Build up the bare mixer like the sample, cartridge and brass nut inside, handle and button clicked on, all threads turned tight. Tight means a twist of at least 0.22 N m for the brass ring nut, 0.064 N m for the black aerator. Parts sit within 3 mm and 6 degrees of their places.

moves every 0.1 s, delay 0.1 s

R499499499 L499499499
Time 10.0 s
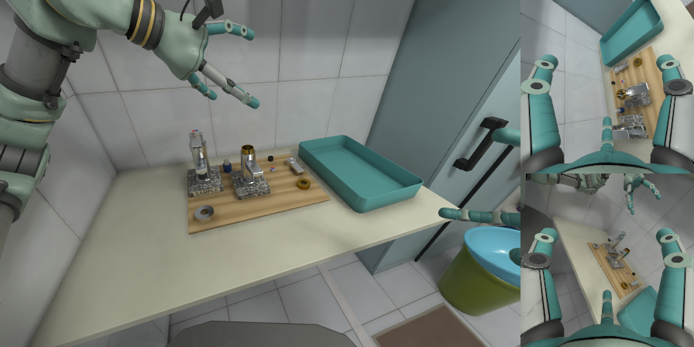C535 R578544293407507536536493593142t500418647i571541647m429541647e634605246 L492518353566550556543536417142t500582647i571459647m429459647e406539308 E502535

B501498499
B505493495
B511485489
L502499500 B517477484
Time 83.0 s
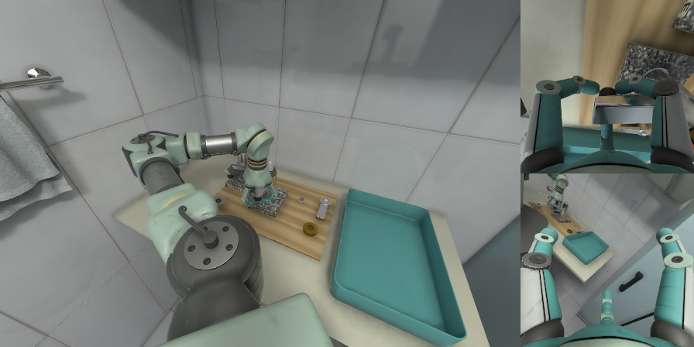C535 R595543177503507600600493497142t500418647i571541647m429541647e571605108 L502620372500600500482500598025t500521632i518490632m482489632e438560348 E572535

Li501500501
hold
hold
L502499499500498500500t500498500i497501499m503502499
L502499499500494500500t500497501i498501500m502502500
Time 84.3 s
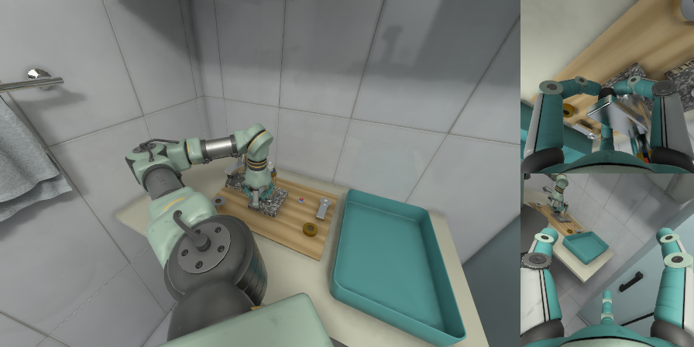C535 R595544177503507600600493497142t500418647i571541647m429541647e571606108 L502621372500600500418500557020t500519631i515491631m484490632e438567348 E572535

Lt500498499m503503498
Li497501498m502502498
L501499499500502500500t500499500i499501500m501501500
L501500499500506500500t500501500i501500500m500499500
L501500499500524500500t500502500i502499500m499499500
L501500499500543501500
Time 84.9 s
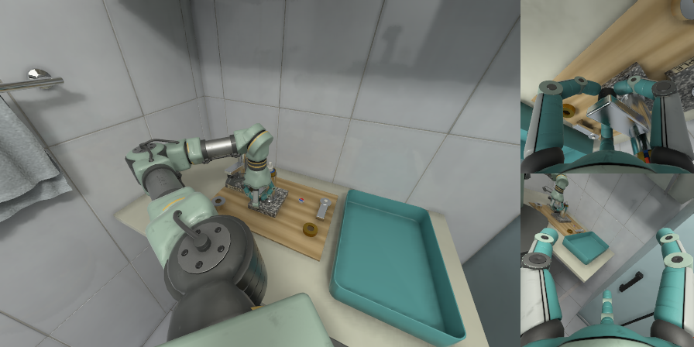C535 R595544177503507600600493497142t500418647i571541647m429541647e571606108 L502620372500600500419500559022t500519632i516490632m483490632e438566348 E572535

L502499500500557500500e497487499
L502499499500558500500
L502499499500541500500
hold
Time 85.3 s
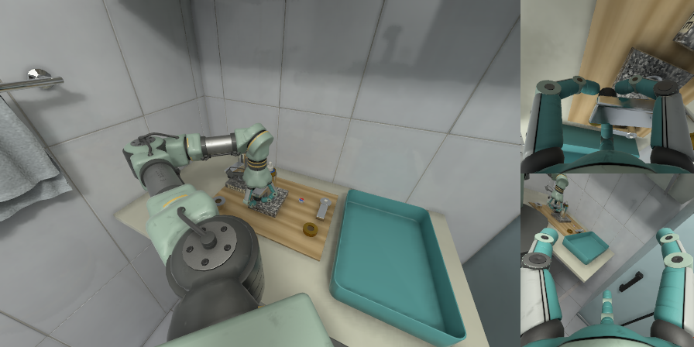C535 R595544177503507600600493497142t500418647i571541647m429541647e571606108 L502620372500600500466500594025t500521632i517490632m482489632e438562348 E572535

Li501500500
Lm499500500
hold
Lt500500501i501500501
L501500499500498500500t500498500i498501499m502502499
L501500499500494500500t500496498i494503497m506504497
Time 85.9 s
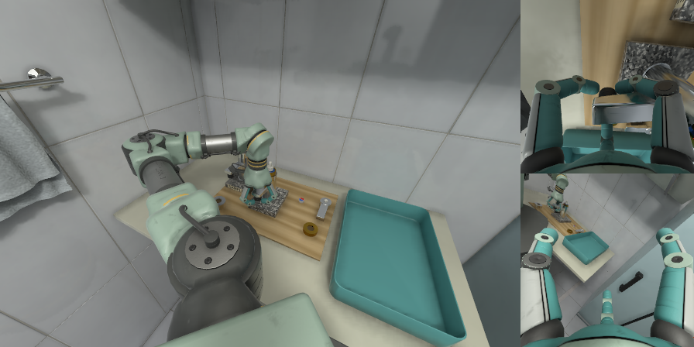C535 R595544177503507600600493497142t500418647i571541647m429541647e571605108 L503620372500600500483500599026t500521632i518490632m482489632e438560349 E572535

L501500499500476500500t500493496i491505495m509505495e497509497
L502499499500457500500t500495498i494503497m506504497
L502499499500443500500t500497499i497502499m504503498e497516497
L501499499500442500500
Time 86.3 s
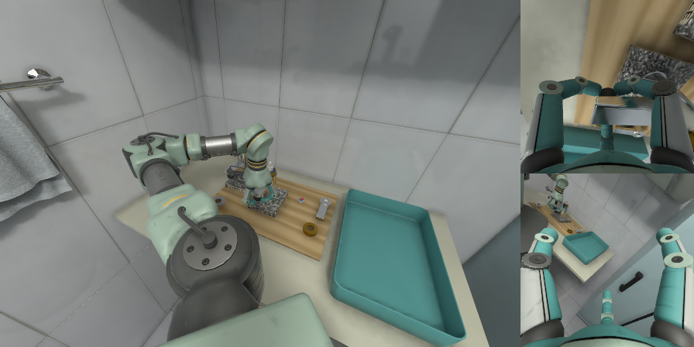C535 R595544177503507600600493497142t500418647i571541647m429541647e571606108 L502620372500600500459500591020t500519631i515491631m484491631e438563348 E572535

L501499499500459501500m503503498
Lt500498499i497500499
Lm502504498
Lm501505498
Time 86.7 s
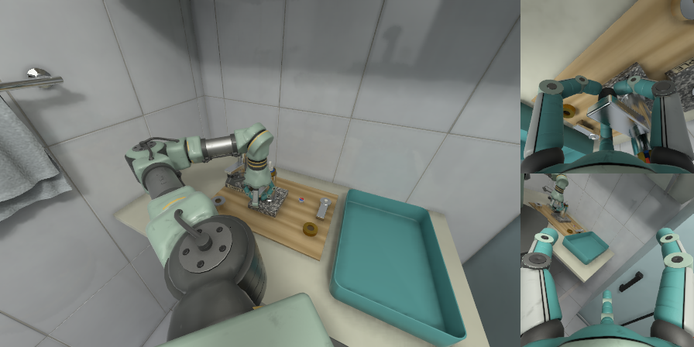C535 R595543177503507600600493497142t500418647i571541647m429541647e571605108 L502620372500600500418500557021t500519632i516492631m485489631e438565348 E572535

L501500500500500500500
Lt500498499i498500499m501504499
Lt500499500i499500500m501501500
L501499500500504500500t500501500i501500500m499500500
L501499499500520500500t500502500i502499500m498499500e496500497
L501498499500539500500
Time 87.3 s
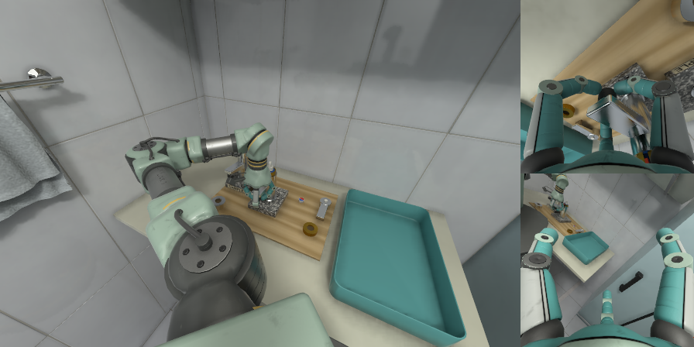C535 R595543177503507600600493497142t500418647i571541647m429541647e571605108 L502620372500600500418500558022t500519632i516492632m484488632e438565349 E572535

L501498499500552499500
L502498499500553499500
L502498499501537499500
L502498499501519500500m500501500
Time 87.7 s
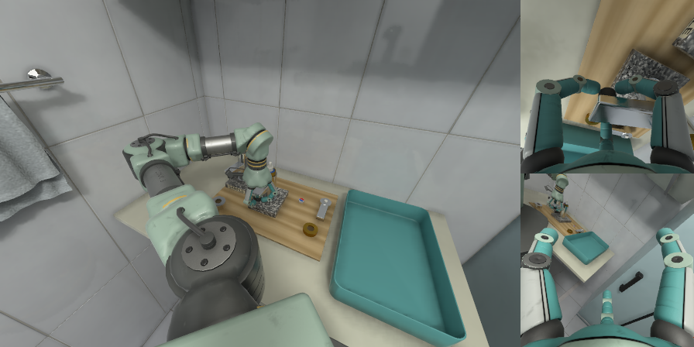C535 R595544177503507600600493497142t500418647i571541647m429541647e571606108 L502620372501600499460501592025t500521632i518491631m483488632e438562348 E572535

Li500499500
Li501499501
Lm499501501
Lt500496501i497501501m502503501
Lt500495501m503503501
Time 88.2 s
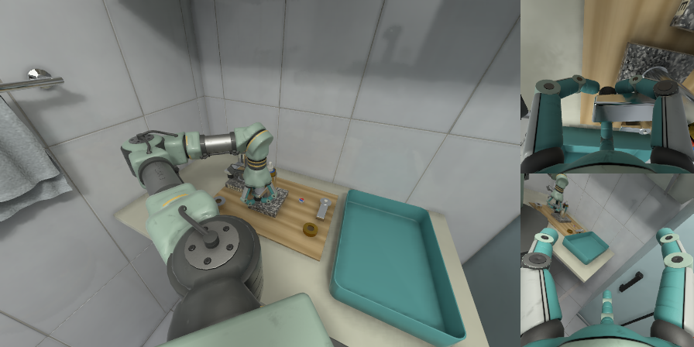C535 R595544177503507600600493497142t500418647i571541647m429541647e571606108 L502620372501600500476500597025t500520632i518490632m482489633e437561348 E572535

L501500499500499500500i496502500m504503500e499506498
L501500499500498500500t500499498i498501498m503502498e498504498
L501500499500497500500t500495495i493504494m508505493e498503498
L501500499500492500500t500491493i488507491m513508490e498502498
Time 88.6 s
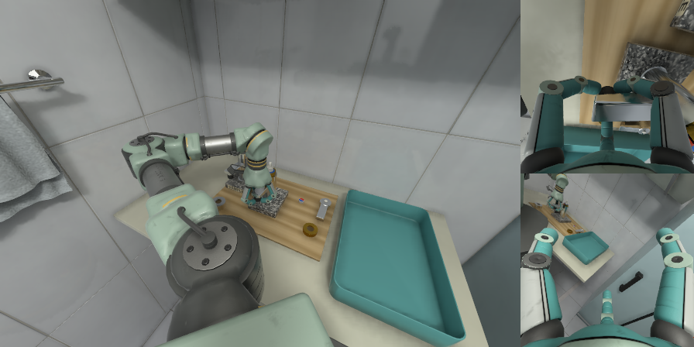C535 R595544177503507600600493497142t500418647i571541647m429541647e571606108 L502620372501600500475500597021t500519633i516491632m484490633e437562348 E572535

L501499499500486500500t500490494i488507492m513508490
L501499499500481500500
L501499499500480500500t500494497i492503496m508506495
L501499499500480500500i491502495m508507494
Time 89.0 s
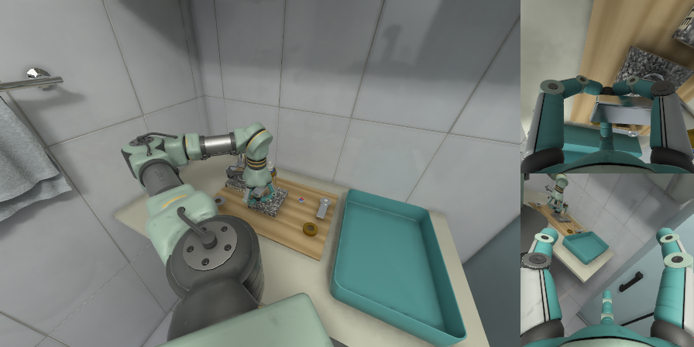C535 R595543177503507600600493497142t500418647i571541647m429541647e571605108 L502620372501600500458500591019t500517631i516493631m486490632e437562348 E572535

L501499498500480500500t500493496i489503494m509509493
L501499499500484500500t500492495i488504493m510510492e499508498
L501499499500489500500t500491494i487504492m511510491
L501499499500492500500
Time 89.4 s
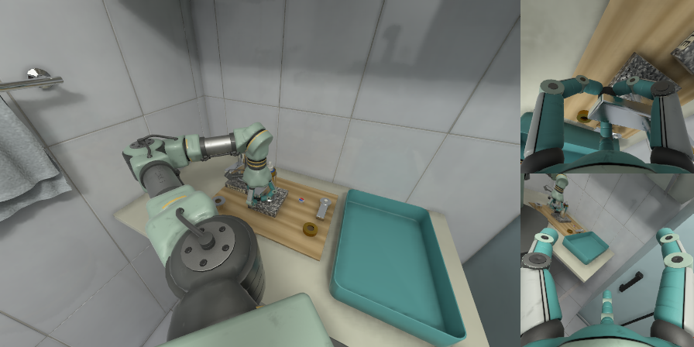C535 R595544177503507600600493497142t500418647i571541647m429541647e571606108 L502620372501600500439500580019t500517632i516493631m486489632e437564348 E572535

L501499498500493500500i487503492m510511491
L501499498500493501500
L501499499500502500500
hold
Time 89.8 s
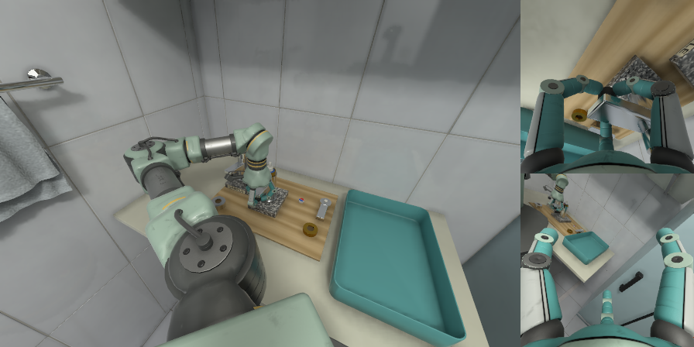C535 R595544177503507600600493497142t500418647i571541647m429541647e570606108 L502620372500600500433500574018t500517631i516494631m486489631e437565348 E572535

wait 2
Li486502493m509512491
Lt500494497i488501495m508510493
Lt500504506i501496508m498502507
Lt500532518i525482518m473488518
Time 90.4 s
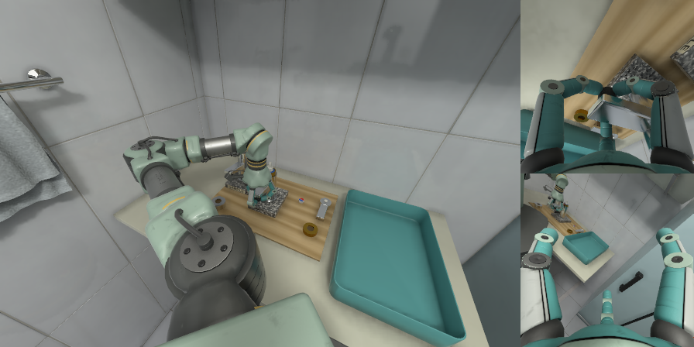C535 R595544177503507600600493497142t500418647i571541647m429541647e571606108 L502620372501600500437500577019t500517631i516493631m486489631e437565348 E572535

Lt500548518i547470516m453476517
Lt500551508i549471507m451472507
Lt500532499i533482498m467480498
Lt500519496i516492496m484490496
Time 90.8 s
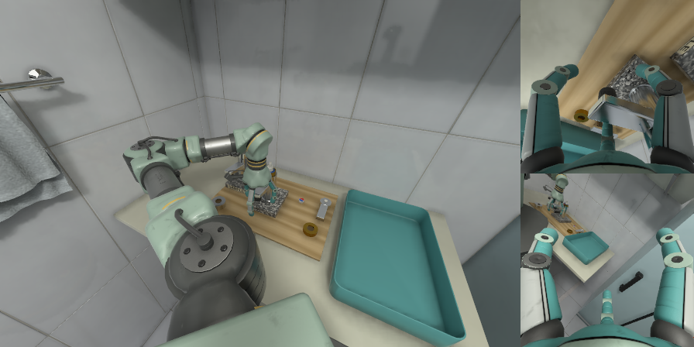C535 R595544177503507600600493497142t500418647i571541647m429541647e571606108 L502620372501600500436500577124t500569650i561464650m439465650e437565348 E572535

Li506497498
hold
Lt500499500i499500500m501500500
L502493499t500485500i491505500m508505500
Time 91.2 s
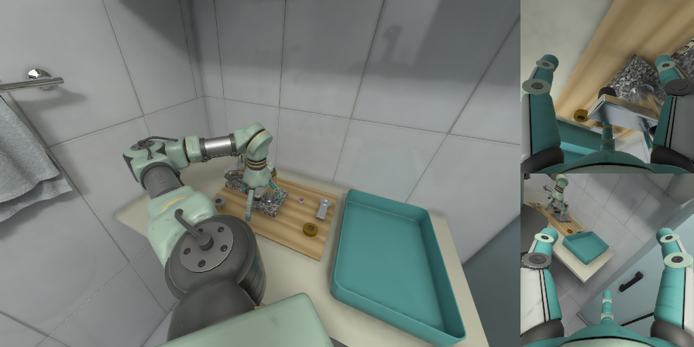C535 R595544177503507600600493497142t500418647i571541647m429541647e571606108 L502620372501600500436500577142t500581647i571459647m429459647e437565348 E572535

L502484499t500487500i490506500m510506500
L502471499t500490499i491505499m508505499
L502459499t500495499i491505499m508504499
L507450497t500496500i491506500m508505499e507485506
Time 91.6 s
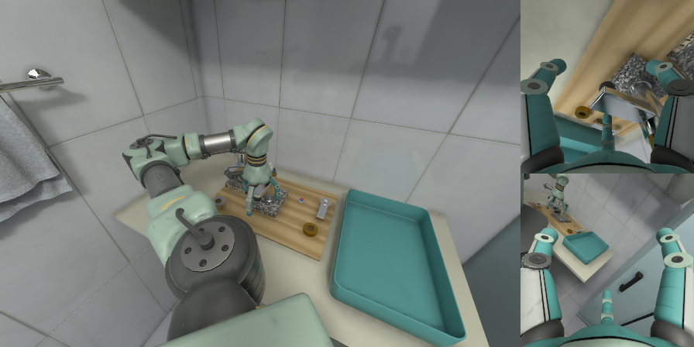C535 R595544177503507600600493497142t500418647i571541647m429541647e571606108 L502615372501600500436500577122t500568647i561465647m439465647e438563348 E572535

L515447495t500496500i490506500m509505500e514485511
L530465490t500495500i489506500m510506500e525492519
L546491486500500501500t500493500i490506500m510506500
L556515482t500492500i490506500m510506500
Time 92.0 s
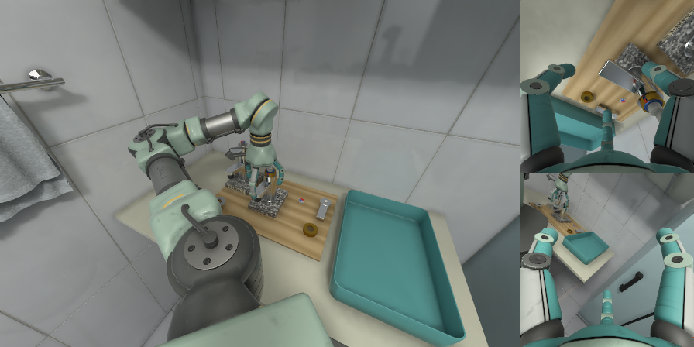C535 R595544177503507600600493497142t500418647i571541647m429541647e571606108 L507598370501600501436500577102t500562647i549472647m449471647e443558352 E572535

L559525481t500492500i490506500m510506500
L558528480t500492500i495503500m510505500
L557529480t500492500i496502500m504502500
L556529481t500491500i497502500m504502500
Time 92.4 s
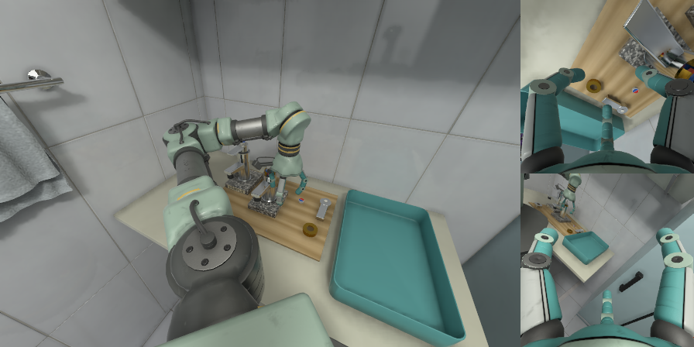C535 R595544177503507600600493497142t500418647i571541647m429541647e570606108 L527605364500600501436499577077t500552647i538478647m461478647e460558361 E572535

L555532482t500499500
L544536486t500492499i487508497m514508497
L528540490t500495500i499501500m501501500
L512537496
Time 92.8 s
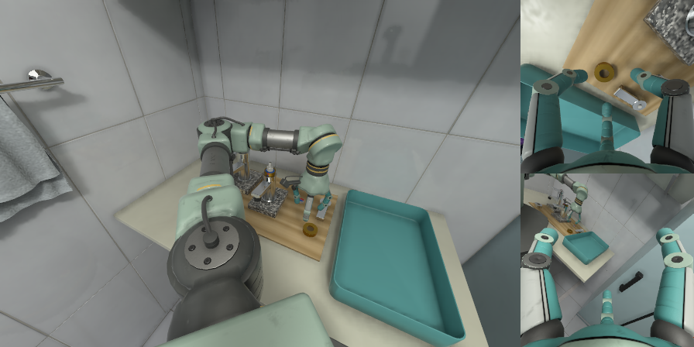C535 R595544177503507600600493497142t500418647i571541647m429541647e570606108 L546617358500600501436499577065t500545647i533481646m467481646e478558367 E572535

L504530498i505497501
L501518499500500500500t500499500
hold
hold
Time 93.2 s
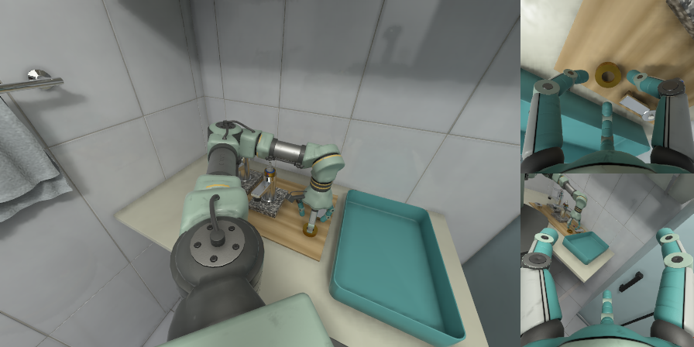C535 R595544177503507600600493497142t500418647i571541647m429541647e570606108 L549628357500600500436500577063t500540647i534481646m466480647e482560367 E572535

hold
hold
L502507500
L502515501
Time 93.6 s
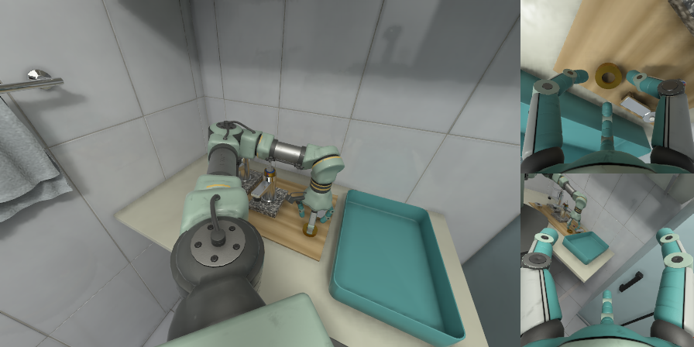C535 R595544177503507600600493497142t500418647i571541647m429541647e570606108 L549629357500600500436500577063t500540647i535480646m466480647e482560367 E572535

L502523501499500500500
L502524501
L502520500
L502514500
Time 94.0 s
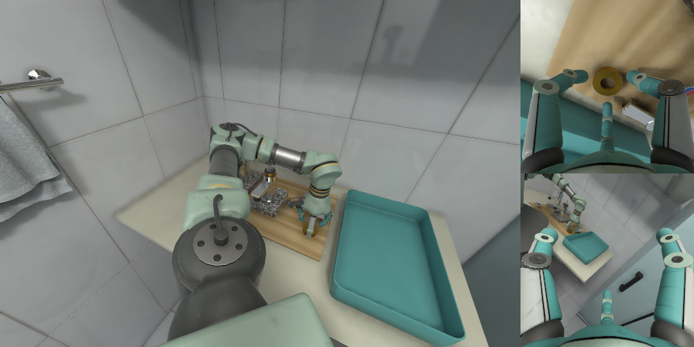C535 R595544177503507600600493497142t500418647i571541647m429541647e570606108 L549636357500600499436500577063t500540647i535480646m466480647e483561367 E572535

L501507499
L501503499
hold
hold
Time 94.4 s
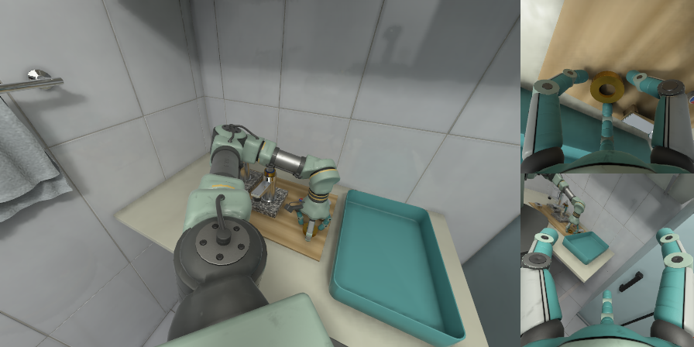C535 R595544177503507600600493497142t500418647i571541647m429541647e570606108 L549639357500600499436500577063t500540647i535480646m466480647e484562367 E572535

Lt500495500i496502500m505503500
hold
Lt500495500i496502500
Lt500495500i496502500m505503500
Lt500495500i496502500m505503500
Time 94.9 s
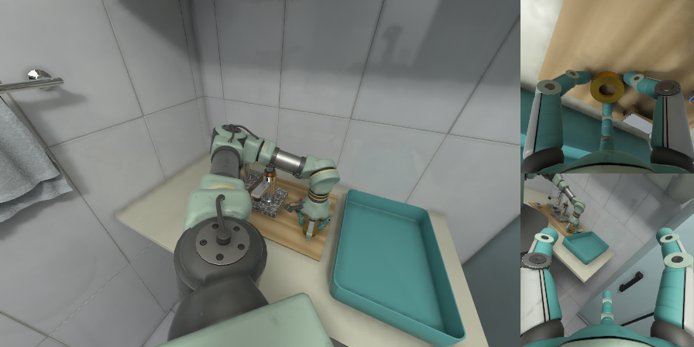C535 R595544177503507600600493497142t500418647i571541647m429541647e570606108 L549640357500600499436500577054t500535647i531482646m470483647e484562367 E572535

L501500499t500495500i496502500m505503500
Lt500499500i496502500m500500499
Lt500496499i495503499m506503498
Lt500486495i484509494m518510493
Lt500478491i475515487m528516486
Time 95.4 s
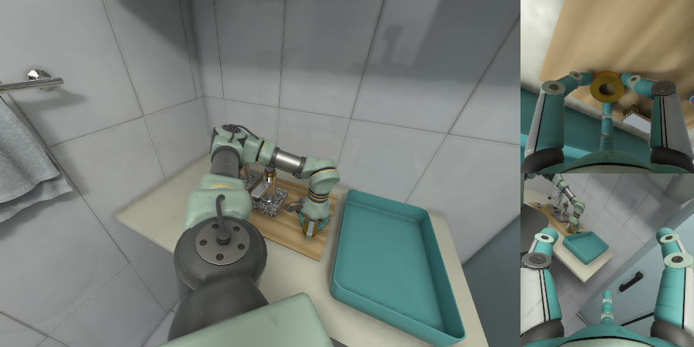C535 R595544177503507600600493497142t500418647i571541647m429541647e570606108 L549639357500600500436500577047t500531647i527484647m473484647e484562367 E572535

L501496499t500475489i471516484m531518483
L501488499m530518483
L502476499500496500500t500477490
L501465499500489500500
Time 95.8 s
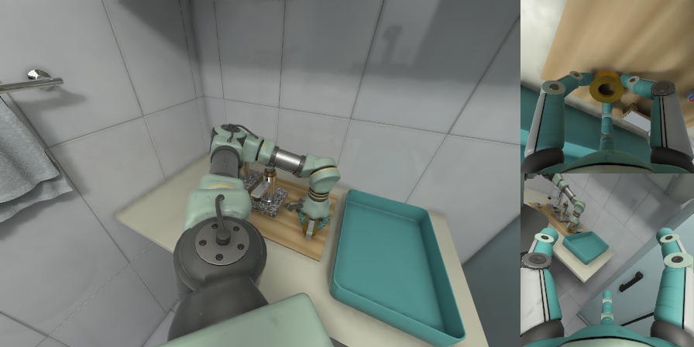C535 R595544177503507600600493497142t500418647i571541647m429541647e570606108 L549637357500600500436500577044t500529646i527485646m474485646e483562367 E572535

L500455500500479500500
L499447502500469500500
L494444507500461500500
L487446515500457500500
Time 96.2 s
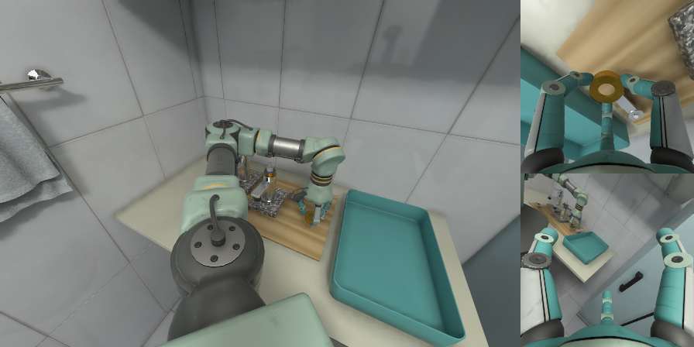C535 R595544177503507600600493497142t500418647i571541647m429541647e570606108 L549621358501600500417501556044t500529646i527485646m474485646e481559367 E572535

L478453525500456500500
L471461532500458501500
L467467536500459501500
L465469537500460501500e471502493
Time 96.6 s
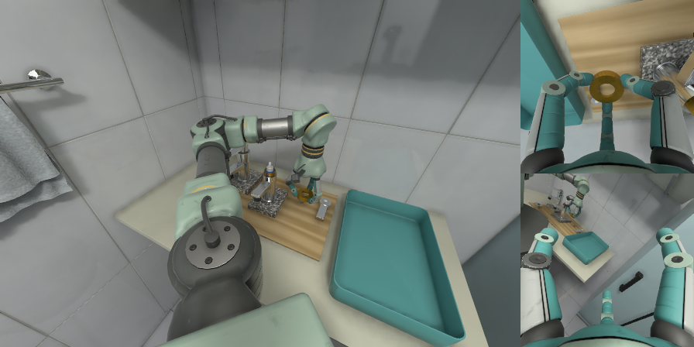C535 R595544177503507600600493497142t500418647i571541647m429541647e570606108 L540604367501600500400501505044t500529646i527485646m474485646e473557366 E572535

L466469538500460500500e475503493
L466469538500460500500e479503494
L466469538500461500500
L466470537500461500500
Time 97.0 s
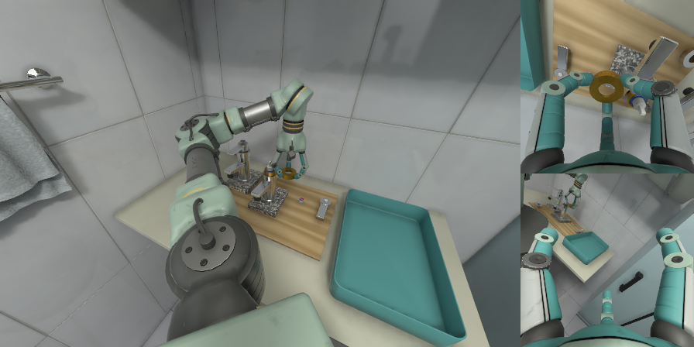C535 R595543177503507600600493497142t500418647i571541647m429541647e571606108 L527592381501600500410501456044t500529646i527485646m474485646e465557363 E572535

L469476533500463501500
L474485528501465501500e489492495
L483497519501471501500e490493495
L492508510501478500500e489495495
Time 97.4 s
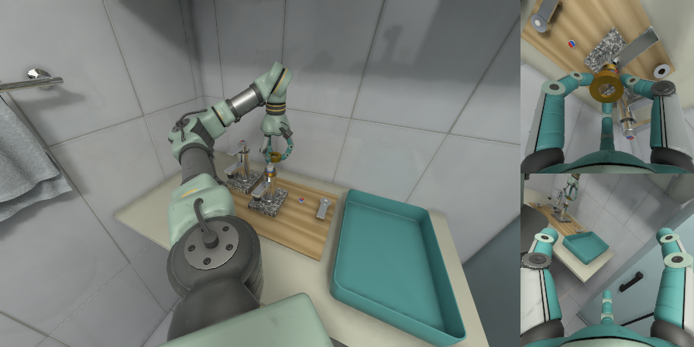C535 R595544177503507600600493497142t500418647i571541647m429541647e570606108 L516586393501600500439501421044t500529646i527485646m474485646e461556362 E572535

L499512502500487500500i470515484
hold
L503502499500498500500
L502500499
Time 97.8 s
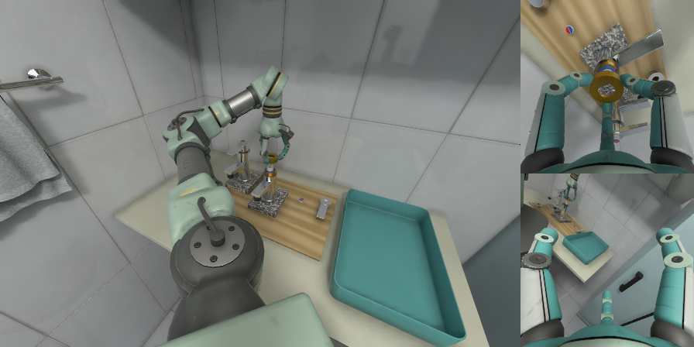C535 R595544177503507600600493497142t500418647i571541647m429541647e571606108 L514588395501600500453501412044t500529646i527485646m474485646e459555361 E572535

hold
hold
L501500499500503500500
L501502500500506500500
L501503500500509501500
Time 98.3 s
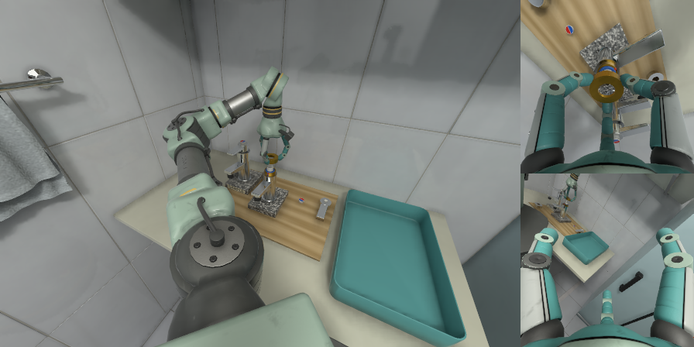C535 R595544177503507600600493497142t500418647i571541647m429541647e571606108 L514589395501600501453501412044t500529646i527485646m474485646e459555361 E572535

L501504500500508501500
L501507500501506500500
L501512500
L501517499500501500500
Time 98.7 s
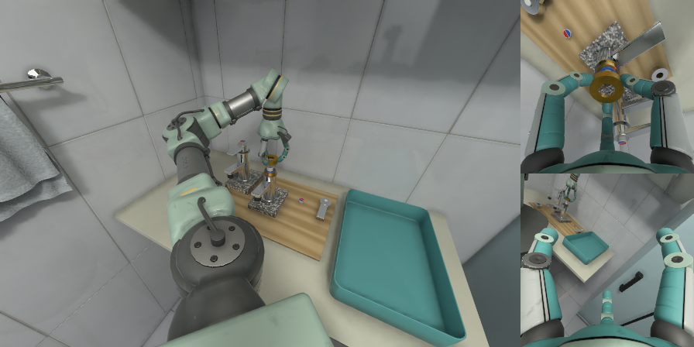C535 R595544177503507600600493497142t500418647i571541647m429541647e570606108 L514590395501600501444501417044t500529646i527485646m474485646e458555360 E572535

L501519499
L501517499
L501513499
L502509499
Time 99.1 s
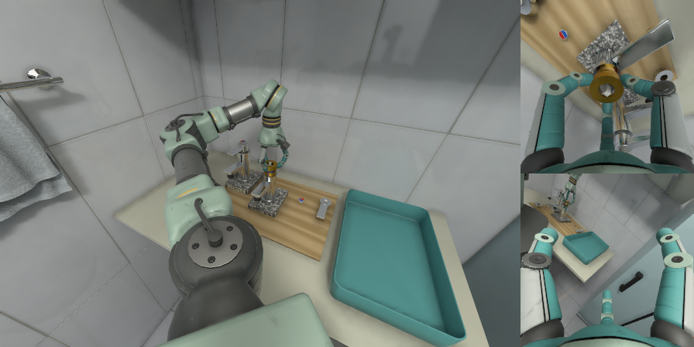C535 R595544177503507600600493497142t500418647i571541647m429541647e571606108 L514597395501600501444501417044t500529646i527485646m474485646e457556360 E572535

L502506499
L502505499
L501504499
hold
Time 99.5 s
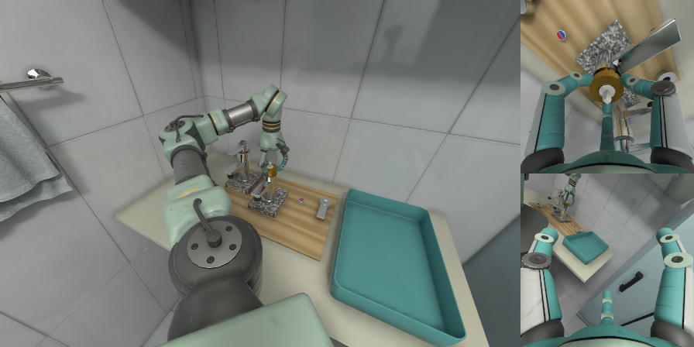C535 R595544177503507600600493497142t500418647i571541647m429541647e571606108 L514600395501600501444501417044t500529646i526485646m474485646e456557360 E572535

L501501499
hold
hold
L502500499500511500500t500480492i473514486m527515486
L502500499500524500500t500484494i477511489m523512489
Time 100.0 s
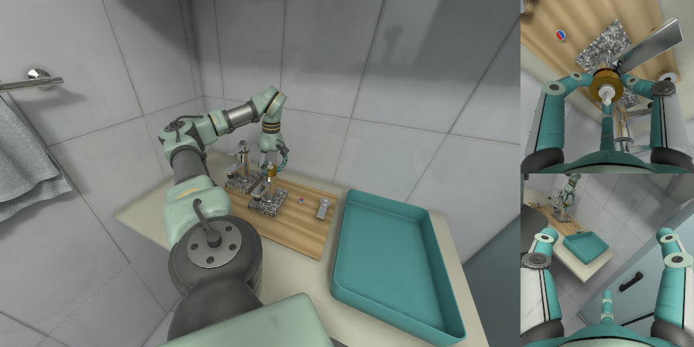C535 R595544177503507600600493497142t500418647i571541647m429541647e571606108 L514601395501600501443501418044t500529646i526484646m474485646e456557360 E572535

L502500500500542500500t500487496i481509492m520510492
L502500500501555501500t500488496i483508493m518509493
L502500500501564501500t500489497i485508494m518508494e498496499
L502500500501567501500t500490496i486508494m516507494
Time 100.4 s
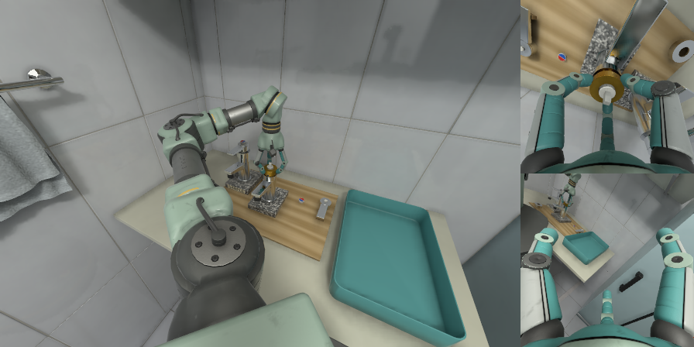C535 R595544177503507600600493497142t500418647i571541647m429541647e571606108 L514601395501600501409501458045t500530646i526484646m473485647e456555360 E572535

L503500500500567500500t500490497i487507495
L503501500501567500500t500491497i488506495m515506495
L503500499501567500500t500490497i486507495m516507494e498497499
L503500499501567501500t500489497
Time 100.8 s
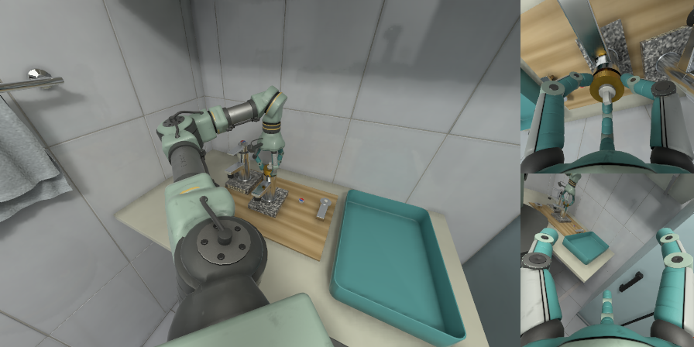C535 R595544177503507600600493497142t500418647i571541647m429541647e571606108 L514601396501600501408501539045t500530646i527484646m474485647e456553359 E572535

L503500499501567501500i485507495m517508494
L503500498501567501500t500488496i485507494
L503500498501567500500m516508494e498496499
L503500498500567501500t500489497i485507495
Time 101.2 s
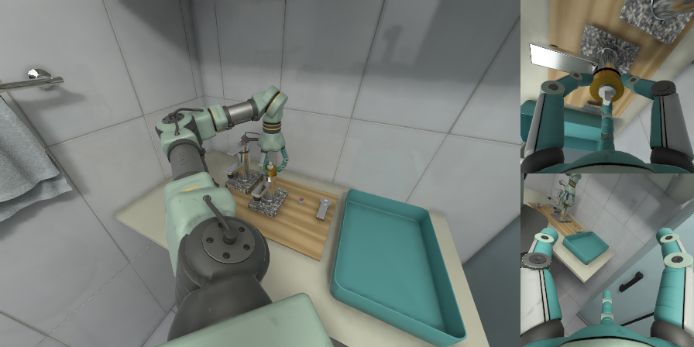C535 R595544177503507600600493497142t500418647i571541647m429541647e571606108 L514601395501600501467499594045t500530646i527485646m474485646e456552359 E572535

L503500498500567501500
L503500498501567501500i486506495m515508494
L502500497501567500500e495495497
L502500497501567500500t500490496m513507495
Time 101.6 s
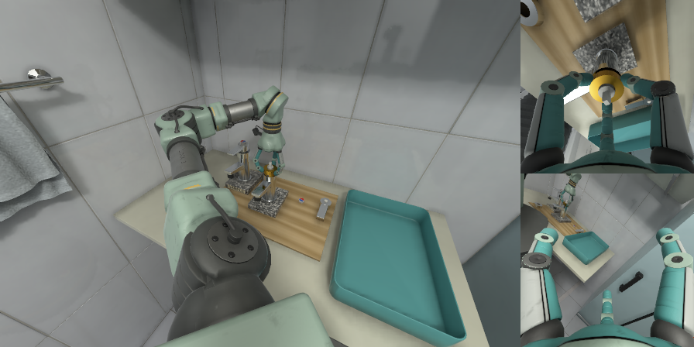C535 R595544177503507600600493497142t500418647i571541647m429541647e571606108 L514601395501600501548499588045t500530647i527484646m474485646e456550359 E572535

L502500497500567500500t500491497i487506496m513506496
L502500498500566501500i487505496m512506496
L501500498500566501500t500490497i485506495m514507495e497496498
L501500498501567501500t500489497i484507495m514508495
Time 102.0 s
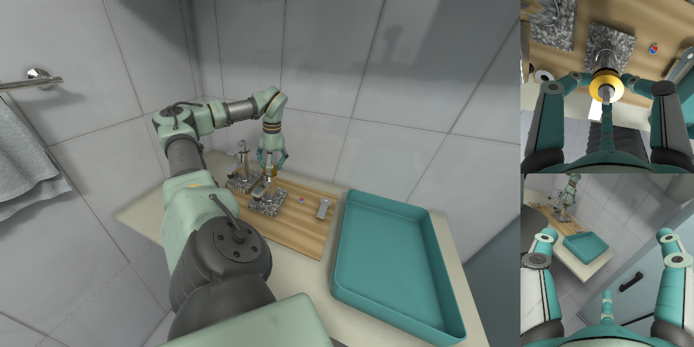C535 R595544177503507600600493497142t500418647i571541647m429541647e571606108 L514601395501600501597499524045t500530646i528484646m474485646e455547358 E572535

L501500498501567500500
L501501498501567500500i485507495
L501500498500567500500e498494498
L501500499500567501500t500492497i487506495m512507496
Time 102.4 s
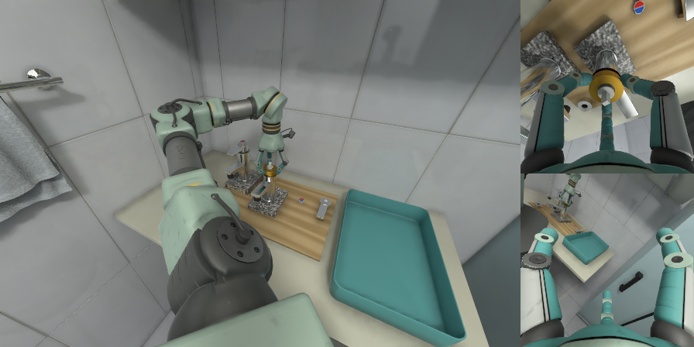C535 R595544177503507600600493497142t500418647i571541647m429541647e570606108 L514601395501600501583500445045t500529646i528484646m474484646e455545358 E572535

L501500499501567501500t500493498i487505496m511507497
L501501499501567501500t500494498i488505496m510507497
L501500499501567500500e498494498
L501501500500563501500i490506496m511506496
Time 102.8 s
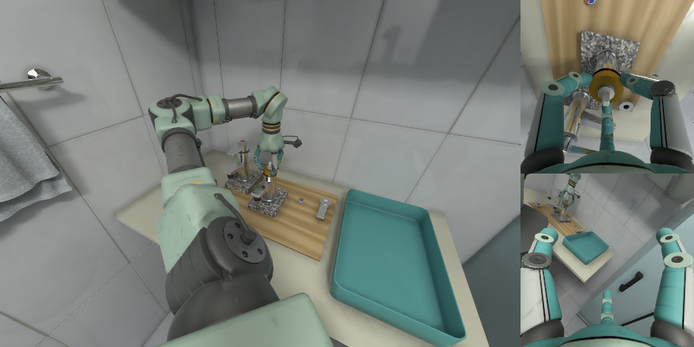C535 R595544177503507600600493497142t500418647i571541647m429541647e570606108 L514601395501600501515501401045t500530646i527483646m473484647e455542357 E572535

L501501500500543500500
L501501500500521500500
Lt500493498i488506496m512506496
L502500499t500491497i487507495m514507495
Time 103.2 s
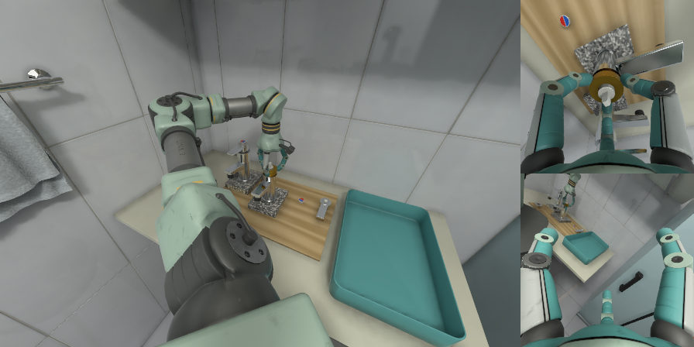C535 R595544177503507600600493497142t500418647i571541647m429541647e570606108 L514601395501600501466501406045t500530646i527484646m474484647e455541357 E572535

Li486507495m514508495
hold
Lt500493498i489505497m511506497
L501500499500499500500t500498499i496502499m504502499
L502500499500496500500t500501500i501500500m499500500
L502500499500485500500t500502500i502499500m498499500
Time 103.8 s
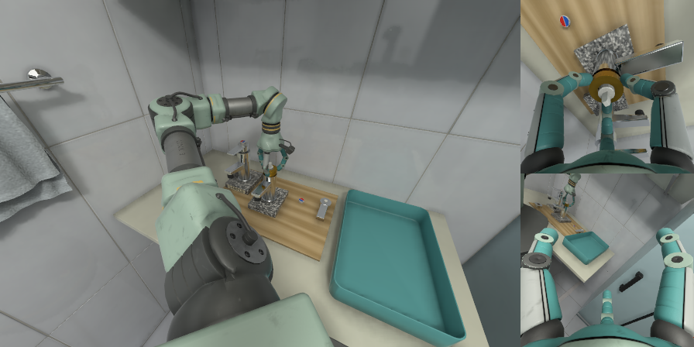C535 R595544177503507600600493497142t500418647i571541647m429541647e571606108 L514601395501600501467501406046t500530646i528483646m473484647e455541357 E572535

L503500499500472500500t500503500i502498500m497499500
L503499499500456500500t500504500i502498500m497499500e499507501
L503499499499444500500m497499500
L502499499499437500500t500503500i501500500
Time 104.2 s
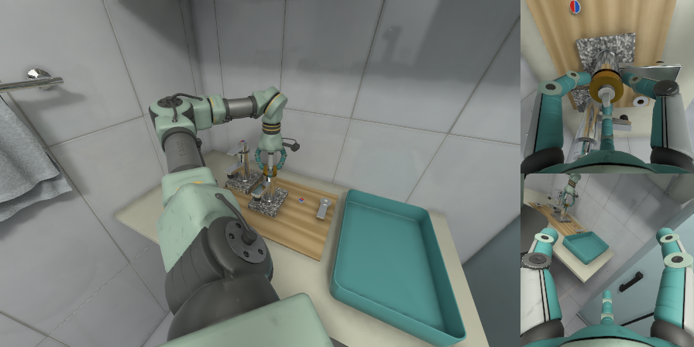C535 R595544177503507600600493497142t500418647i571541647m429541647e571606108 L514601395501600501515501401054t500534646i531482646m470482647e455543358 E572535

L501499500499434500500
L501499500500434500500e497509500
L502499499500434499500
L502499499500434500500
